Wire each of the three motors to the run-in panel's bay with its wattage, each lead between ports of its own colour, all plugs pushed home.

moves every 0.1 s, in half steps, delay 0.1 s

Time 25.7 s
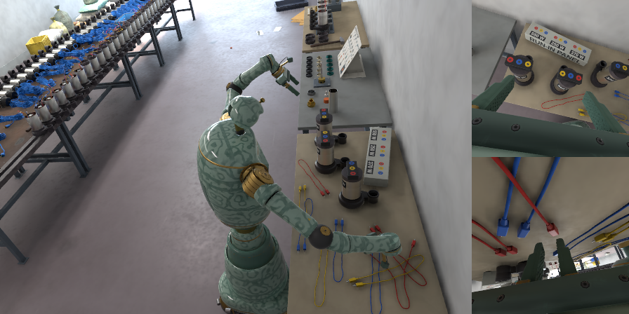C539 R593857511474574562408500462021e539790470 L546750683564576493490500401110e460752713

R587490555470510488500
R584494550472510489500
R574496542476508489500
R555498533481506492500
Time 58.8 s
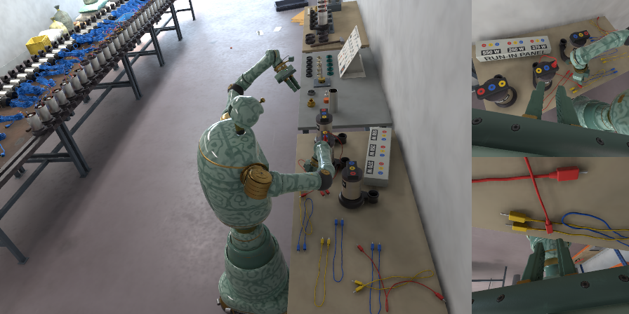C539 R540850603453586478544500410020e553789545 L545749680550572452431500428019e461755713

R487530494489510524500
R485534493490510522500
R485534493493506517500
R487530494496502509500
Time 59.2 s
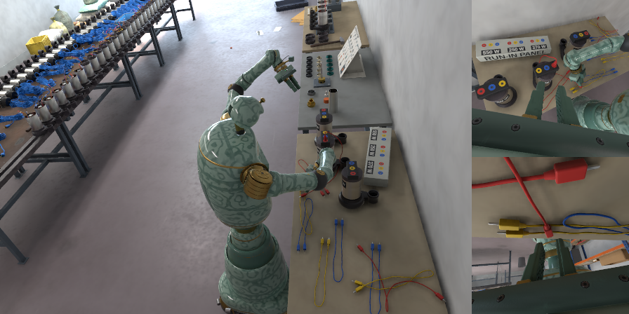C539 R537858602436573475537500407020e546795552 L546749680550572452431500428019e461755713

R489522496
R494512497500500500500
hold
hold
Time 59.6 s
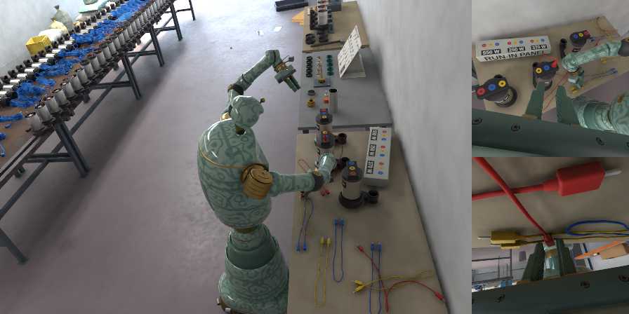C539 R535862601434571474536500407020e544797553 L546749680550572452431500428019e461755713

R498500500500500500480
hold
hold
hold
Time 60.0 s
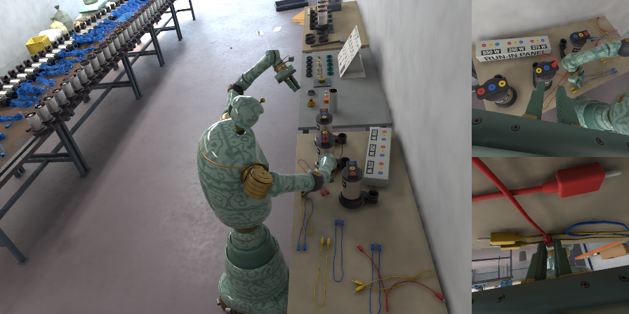C539 R535862601434570474536500407012e544797553 L546749680550572452431500428019e461755713

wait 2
R500476500
R502450500500500498500
R509424498504500491500
R513406494507498485500
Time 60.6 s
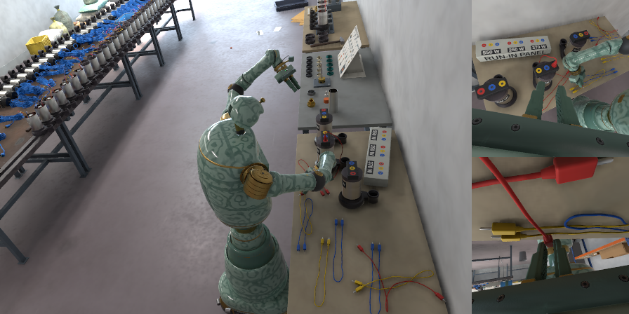C539 R535857601435571474536500407012e547795550 L546749680550572452431500428019e461755713

R522390492511496476500e548436448
R528382491512496468500e544426447
R532376490515496464500e541412455
R532376490515496464500e532408461
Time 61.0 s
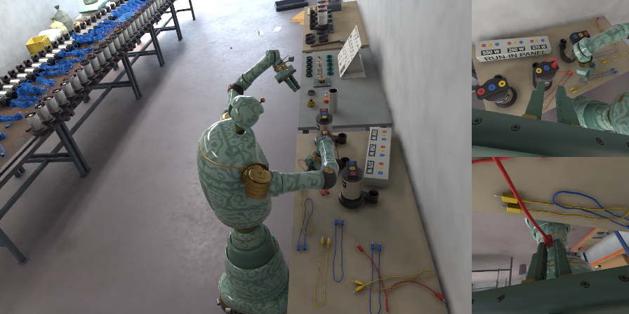C539 R540835599450584479538500408012e558781539 L546749680550572452431500428019e461754713

R534374492515496464500e523406466
R534376492514496466500e514406468
R530386491514496468500e507414471
R525404495513496474500
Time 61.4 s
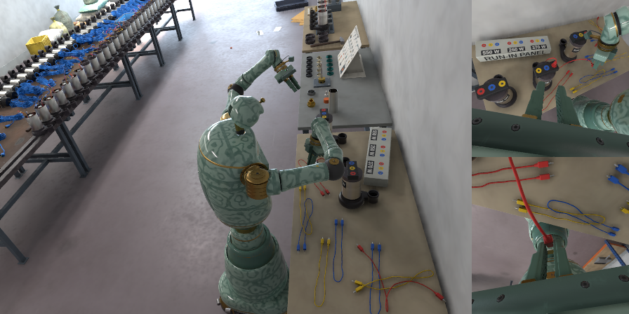C539 R547808597475596489541500409012e563761531 L546749680550572452431500428019e461754713

R519428495510498479500
R513448496507498485500
R507472497
R502490500500500498500
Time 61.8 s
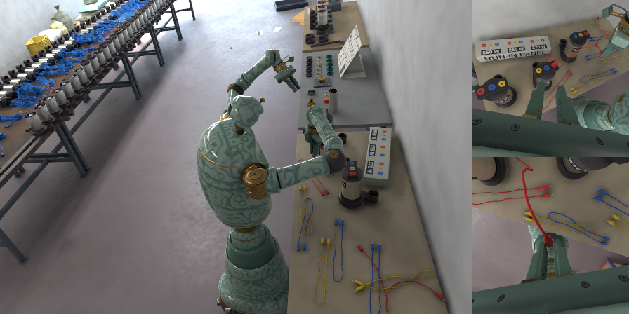C539 R551792596491600496543500410012e563749527 L546750680550572452431500428019e461754713

hold
hold
hold
hold
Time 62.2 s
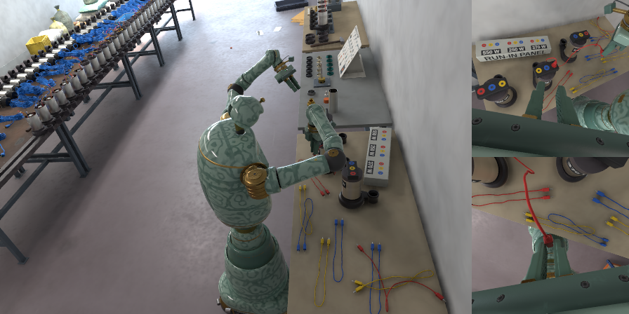C539 R552791596492600496543500410012e563747527 L546750680550572452431500428019e461754713

hold
B501501500
B503507500
B507517500
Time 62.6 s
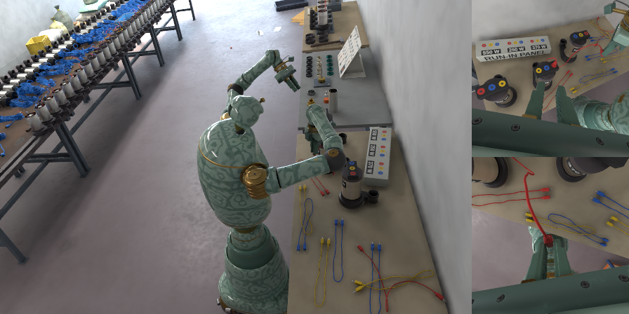C539 R552791597492600496543500410012e563748528 L546749680550572452431500428019e461754714

B511527500
B515536500
B519543500
R500500500 B522550500
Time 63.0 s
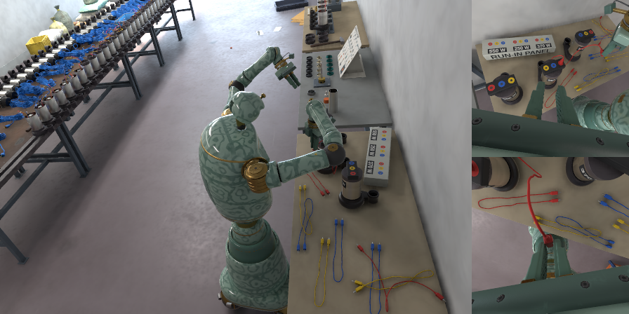C539 R553791608492600496543500410012e565748538 L547749691550572452431500428019e463754724

B523555500
B525559500
B526561501
B526562501
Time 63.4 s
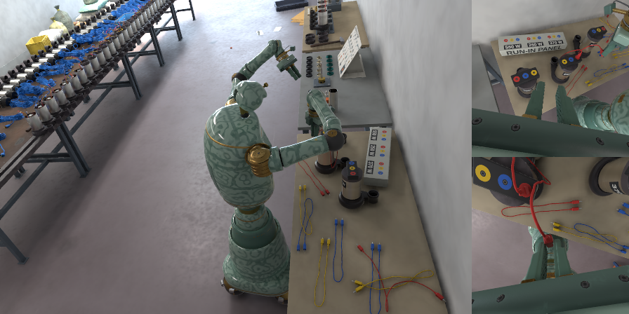C539 R558791632492600496543500410012e569748563 L551749716550572452431500428019e467754749

B525560500
B524556500
B522551500
B520545500
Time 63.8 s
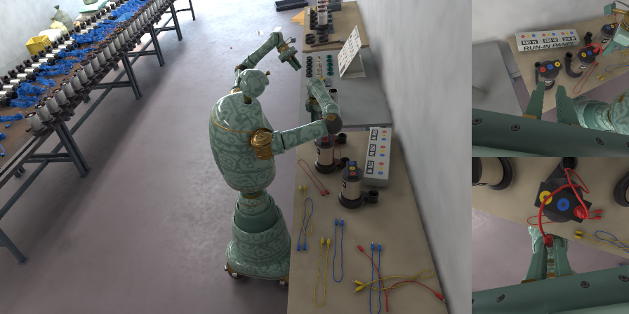C539 R562791664492600496543500410012e574748597 L556750748550572452431500428019e471754783

B517538500
B512529500
B508520500
B504511500
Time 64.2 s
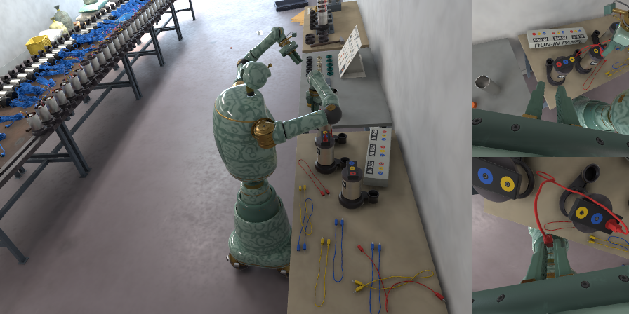C539 R565791679492600496543500410012e576748609 L559750763550572452431499428019e474754795

hold
hold
hold
hold
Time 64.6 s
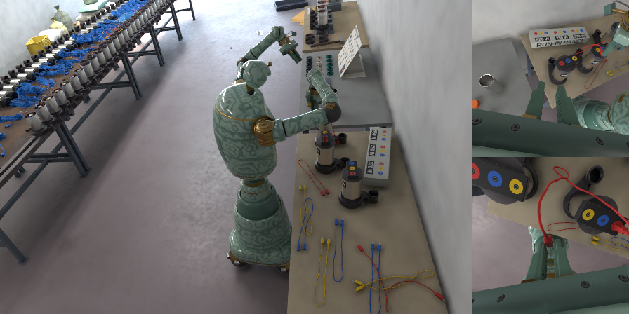C539 R565791682492600496543500410012e576748612 L559749765550572452431500428019e474754798

hold
hold
hold
hold
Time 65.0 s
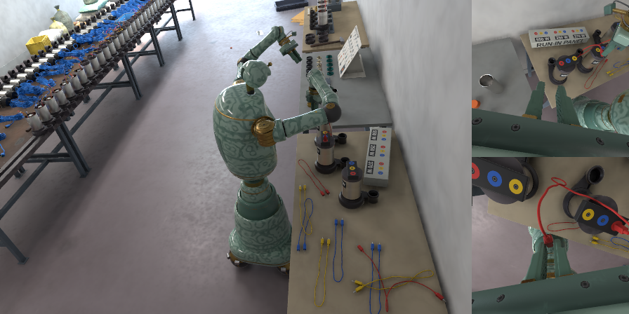C539 R565791682492600496543500410012e576748612 L559749765550572452431500428019e474754798

hold
hold
hold
hold
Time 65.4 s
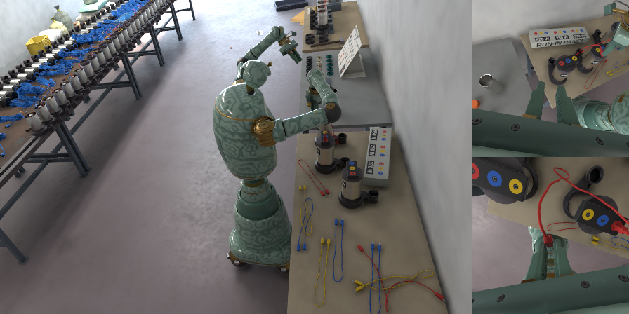C539 R565791682492600496543500410012e576748612 L559750765550572452431500428019e474754798

hold
hold
hold
R507476497503500494500
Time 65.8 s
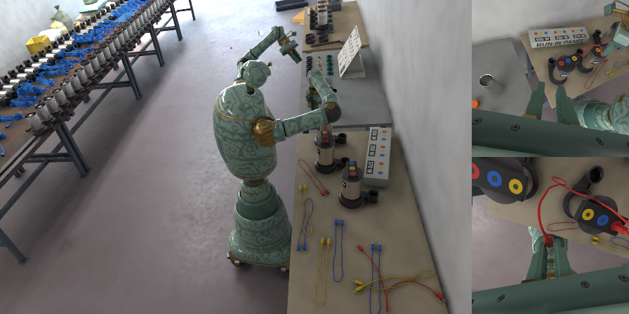C539 R565791682492600496543500410012e576748612 L559749765550572452431500428019e474754798

R515450495506500487500
R524424492510502479500
R532404490511502474500e486442475
R539386487514502470500e483434472
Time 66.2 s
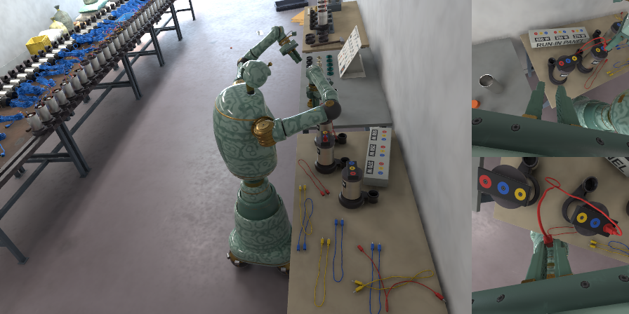C539 R568782681501600501542500409012e575741610 L559749765550572452431500428019e474754798

R543376488514502466500e478432474
R543370488515504464500e476436477
R543370486515504464500
R543370486517502464500
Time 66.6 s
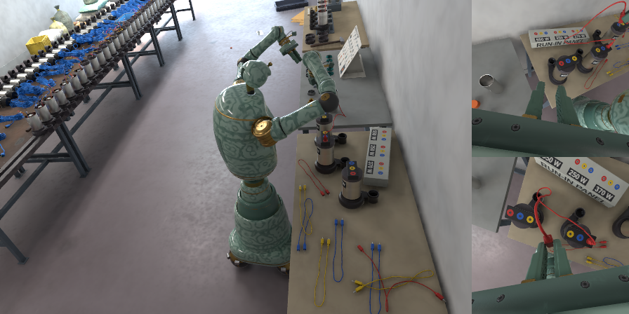C539 R577756678525596511541500409012e571727604 L559749765550572452431500428019e474754798

R543370486515502464500e476456485
R543368486515502464500e477462492
R541370487515502464500e480468498
R541370485515504464500e481472505
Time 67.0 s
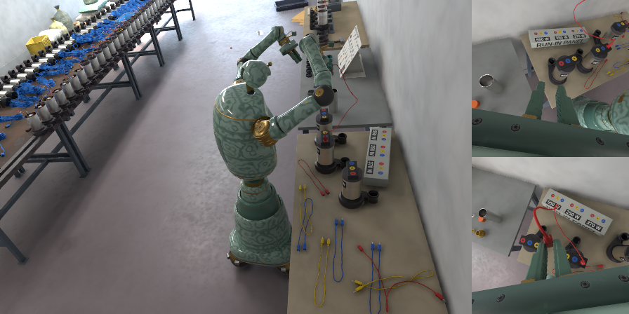C539 R587727675549585521539500408012e565716601 L559749765550572452431500428019e474754798

R541372485515504464500e484476511
R539382487512502468500e489486516
R532398490511502472500
R524420492508502477500
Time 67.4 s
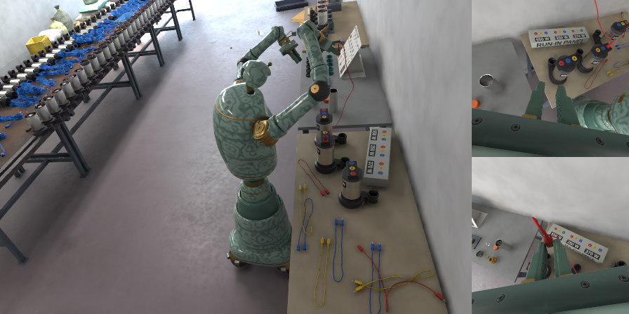C539 R596700672568568528538500407012e562711603 L559749765550572452431500428019e474754798

R517444495505502483500
R509472498504500491500
hold
hold
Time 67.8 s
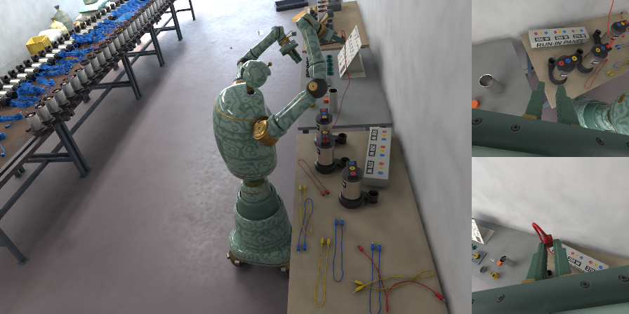C539 R599687671576557530537500407012e560709605 L559750765550572452431500428019e474754798

hold
R500500500
hold
hold
